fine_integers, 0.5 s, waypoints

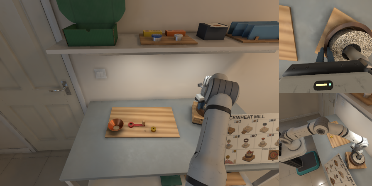R 675 -326 128, 0 0 -100, 19 -98 0, 10. Base. Camera 10 148 784, 79 -3 -61, -3 -100 0
67470,-32611,12801,31246,2948,13,981,0,0,0

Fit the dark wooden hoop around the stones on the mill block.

67414,-32563,13410,31242,2935,5,2481,6,0,0
